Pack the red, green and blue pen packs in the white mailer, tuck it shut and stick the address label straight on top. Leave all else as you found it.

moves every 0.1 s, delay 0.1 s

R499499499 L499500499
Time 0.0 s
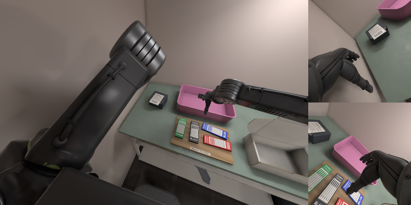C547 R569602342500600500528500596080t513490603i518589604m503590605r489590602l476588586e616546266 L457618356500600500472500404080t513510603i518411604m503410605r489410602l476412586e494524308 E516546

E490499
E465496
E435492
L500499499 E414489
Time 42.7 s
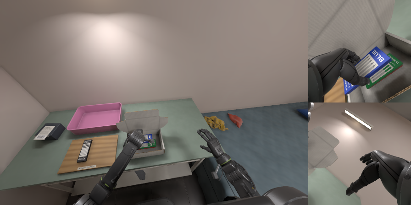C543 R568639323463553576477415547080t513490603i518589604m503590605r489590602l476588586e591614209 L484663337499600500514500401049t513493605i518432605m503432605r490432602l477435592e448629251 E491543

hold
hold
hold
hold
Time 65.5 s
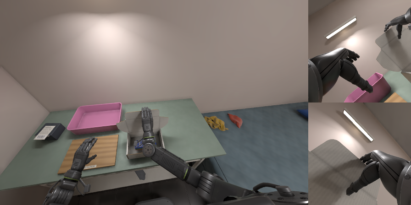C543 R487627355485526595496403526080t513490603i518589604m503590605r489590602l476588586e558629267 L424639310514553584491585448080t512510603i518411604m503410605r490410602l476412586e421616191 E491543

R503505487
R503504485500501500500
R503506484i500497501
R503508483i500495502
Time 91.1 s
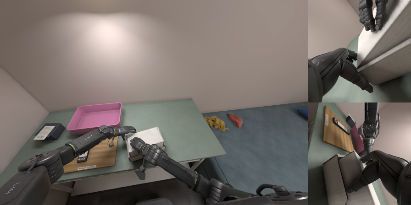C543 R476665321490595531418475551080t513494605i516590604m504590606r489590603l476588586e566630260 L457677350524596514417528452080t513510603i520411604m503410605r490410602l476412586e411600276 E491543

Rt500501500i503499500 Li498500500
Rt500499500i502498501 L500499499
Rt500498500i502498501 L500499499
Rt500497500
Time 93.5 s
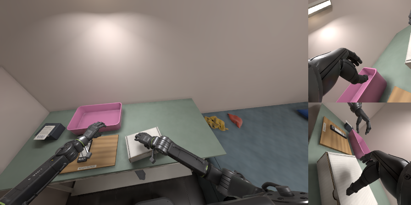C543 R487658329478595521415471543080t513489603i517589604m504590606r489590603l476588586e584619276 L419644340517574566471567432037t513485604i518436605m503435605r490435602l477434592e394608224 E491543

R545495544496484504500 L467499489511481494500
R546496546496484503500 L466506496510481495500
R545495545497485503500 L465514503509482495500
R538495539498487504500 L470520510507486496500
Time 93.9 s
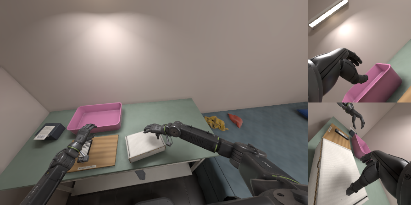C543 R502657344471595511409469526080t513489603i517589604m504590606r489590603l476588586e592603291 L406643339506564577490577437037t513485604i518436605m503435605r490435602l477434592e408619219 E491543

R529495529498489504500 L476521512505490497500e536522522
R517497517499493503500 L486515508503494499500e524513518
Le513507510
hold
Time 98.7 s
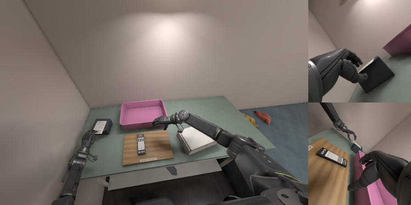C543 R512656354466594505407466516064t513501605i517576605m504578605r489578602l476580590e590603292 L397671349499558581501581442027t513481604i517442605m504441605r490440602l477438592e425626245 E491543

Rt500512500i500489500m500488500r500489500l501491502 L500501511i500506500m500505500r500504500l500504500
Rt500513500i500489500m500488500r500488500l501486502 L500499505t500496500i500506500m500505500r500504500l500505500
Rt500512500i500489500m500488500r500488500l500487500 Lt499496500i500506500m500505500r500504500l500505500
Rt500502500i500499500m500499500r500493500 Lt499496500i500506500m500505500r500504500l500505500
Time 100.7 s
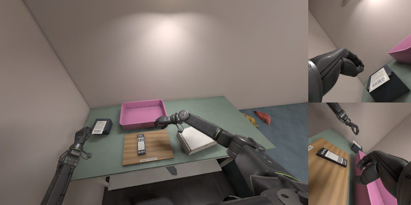C543 R512656354466594505407466516026t513520605i517559606m504559605r489559602l477561592e590603293 L398649342498563578501578437000t512461603i518453605m503454605r489454602l477456592e413623224 E491543

L547472488495494499500i500504501m500504501
L562485492497492499500i500505500m500502500
L568492495498491500500t501491497i499507497m500503498e542520494
L557496497499492500500t502488496i499508497m500504498e541519498
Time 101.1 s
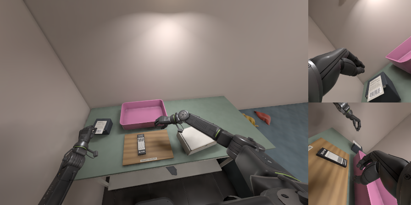C543 R512656354466594505407466516026t513520605i517559606m504559605r489559602l477561592e590603293 L416642339492568573508574433000t512463604i518456606m503457605r489458602l476456592e418624217 E491543

L533498498t501495499i500503499m500502500
L512499498t501496499i500503499m500502500
Lt501498499m500501499
Lt501498499i499503499
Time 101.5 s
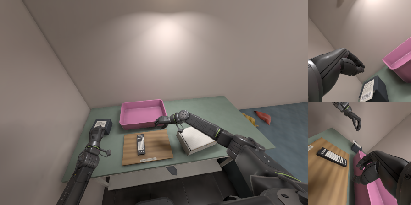C543 R512656354466594505407466516026t513520605i517559606m504559605r489559602l477561592e590603293 L424641339489568573511573433000t512463604i518456606m503457606r489458602l476456592e424627217 E491543

Lt501497499m500501499
Lt501496499i500503499m501502500
hold
hold
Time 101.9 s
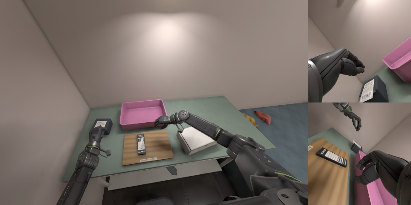C543 R512656354466594505407466516026t513520605i517559606m504559605r489559602l477561592e590603293 L424642339489568573511573433000t512463604i518456606m504457606r489458602l476456592e424627217 E491543

Lt501497499
Li499503499m500501499
hold
hold
Lt501496499
hold
hold
Lt500497499i500503499
hold
hold
hold
hold
hold
hold
hold
hold
hold
hold
Lt501496499
hold
hold
Lt501497499
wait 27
L490505498501501500500t500499499i500501499m500500499r500499500l500499500
L479512498502502500500t500507500i500494500m499493500r499492501l499493501
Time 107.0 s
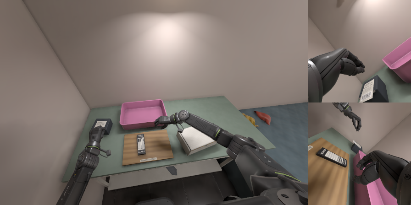C543 R512656354466594505407466516026t513520605i517559606m504559605r489559602l477561592e590603293 L424642339489568573511574433000t512463605i518455606m504457606r489458602l476456592e424627217 E491543

L467519498503504500500t500518500i501482501m500485501r500487501l499485501
L461522498504505501500t500522500i500481500m500484500r500484500l500480500
L458524498504505501500t500516500i499487499m500486500l501486499
L458525497504505501500r500490499
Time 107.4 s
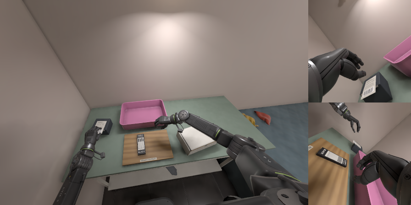C543 R512656354466594505407466516026t513520605i517559606m504559605r489559602l477561592e590603293 L413648339493565576507576436027t512481605i518439606m503442606r489443603l476439593e424627218 E491543

L461526499504505500500l501497499
L466527501504504500500
L476528505503503500500
L486527508503503500500
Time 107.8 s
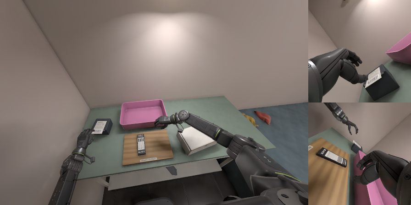C543 R512656354466594505407466516026t513520605i517559606m504559605r489559602l477561592e590603293 L400658339497561579503579439036t512485605i517436605m503436606r489436602l477434592e425628225 E491543

L494525510
L499522510501502501500
L501514506
L501506503
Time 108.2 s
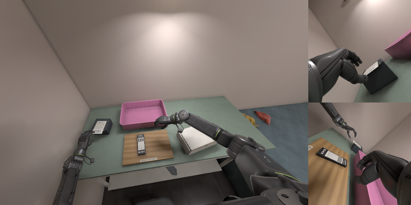C543 R512656354466594505407466516026t513520605i517559606m504559605r489559602l477561592e590603292 L397666342499559581501581441037t512486605i517436605m503436606r489436602l477434592e426628235 E491543

L501501500500500500500
L500499499
hold
L500500500t500496500i500503500m500504500r500502500l500503500
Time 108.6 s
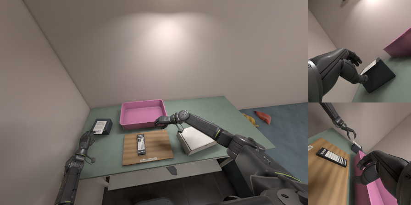C543 R512656354466594505407466516026t513520605i517559606m504559605r489559602l477561592e590603293 L397667343499559581500581441037t512486605i517436605m503436606r489436602l477434592e426628235 E491543

L500504507t500494500i500505500m500506500r500505500l500506500
L500508514t500494500m500506500
L500509520t500495500i500505500m500506500r500504500l500505500
L500507522t500496500i500505500m500506500r500504500l500505500
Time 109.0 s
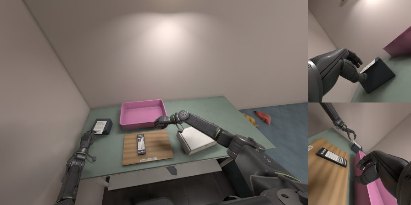C543 R512656354466594505407466516026t513520605i517559606m504559605r489559602l477561592e590603293 L397670347499558581500581442024t512479605i517441605m503443606r489441602l477440592e426627242 E491543

L500504518t500496500i500505500m500506500r500504500l500505500
L501501512t500496500i500505500m500506499r500504500l500505500
L501499505t500496500i500505500m500506499r500504500l500505500
Lt500495500i500505500m500506500r500504500l500505500
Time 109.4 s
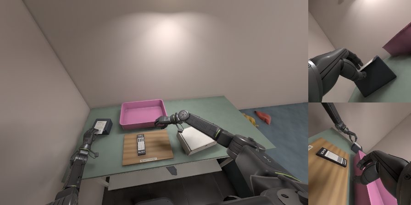C543 R512656354466594505407466516026t513520605i517559606m504559605r489559602l477561592e590603292 L397671352499559581500581441013t512475605i517448605m503451605r489446602l477447592e426625249 E491543

Lt500495500i500505500m500505500r500504500l500505500
Lt500495500i500505500m500505500r500504500l500505500
Lt500494500i500505500m500501500r500504500l500505500
Lt500495500i500506500r500504500l500505500
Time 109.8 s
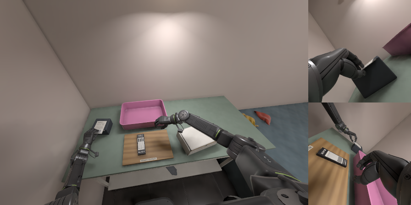C543 R512656354466594505407466516026t513520605i517559606m504559605r489559602l477561592e590603293 L397671353499559581500581441005t512471605i517453606m503454606r489451602l476453592e426625249 E491543

Lt501494498i500503499m500504498r500507500l500506500
Lt501491497i500504498m501506498r500509500
Li500504497
Lt501491497r501503500
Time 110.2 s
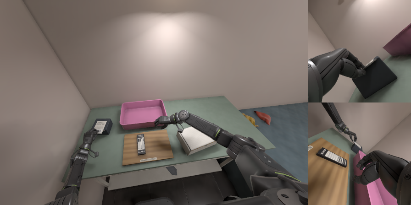C543 R512656354466594505407466516026t513520605i517559606m504559605r489559602l477561592e590603293 L397670353499558581500581442001t512469605i518456606m504455606r489458603l476459592e426625249 E491543

Lt501491497m500504498r501503499
Lt501490497i500504498
Lt501490496m500505497r501504498
L500501500t501489496i499506498m500506497
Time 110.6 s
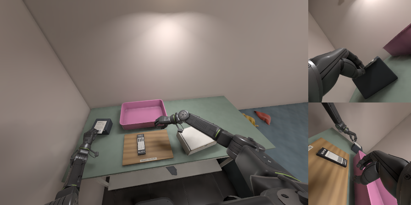C543 R512656354466594505407466516026t513520605i517559606m504559605r489559602l477561592e590603293 L397670353499558581500581442000t513467604i518455605m503455606r489457603l476459592e426625249 E491543

L500499500
L500497500t501488496i499507497m500507497
L500494501t501487495
L500492502t502486495i500507497r501504498
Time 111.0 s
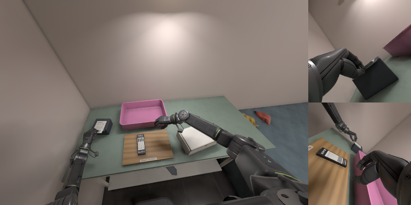C543 R512656354466594505407466516026t513520605i517559606m504559605r489559602l477561592e590603293 L397669353499558581500581441000t513467604i517457604m503456605r489458603l476459592e426625248 E491543

L500489504t502485494i500507497m501506497
L500488504t502484493i500507497r501504498
L500486505t502483493i499508497l501501500
L501484506t502483493i499509496m501506497
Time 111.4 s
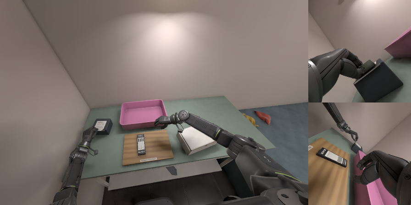C543 R512656354466594505407466516026t513520605i517559606m504559605r489559602l477561592e590603293 L397665354499559581500581441000t513465603i518457604m503457605r490459602l477459592e425625247 E491543

L501482507499500500500t502483492i499510495
L500480508497500500500t502483492i499511495m501508496r500501500
L500477509495500500500t502482491i498512494l500501500
L499474509495500500500
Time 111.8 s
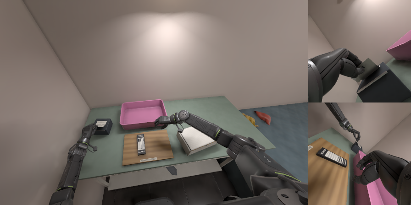C543 R512656354466594505407466516026t513520605i517559606m504559605r489559602l477561592e590603292 L397659357499562579500579438000t513464603i516456605m504457606r490461601l477460592e422625245 E491543

L500469507494500500500t502481491i500514493m500509495r500501500
L500466504494500500500
L500463494494500500500
L501465482495500499500
